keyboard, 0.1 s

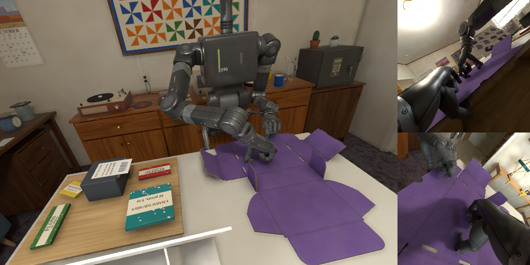R 184 459 548, -1 100 -1, 99 1 13, 30, tips 16 16 107, 16 77 107, 7 44 74, -10 40 66, -21 39 59. L 252 455 679, -19 71 -68, 19 71 68, 30, tips 16 -16 107, 16 -78 107, 6 -44 74, -10 -40 66, -22 -39 60. Base. Camera 458, -5 49 87, 99 10 0

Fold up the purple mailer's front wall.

R> thumb 0 1 1 L> x1
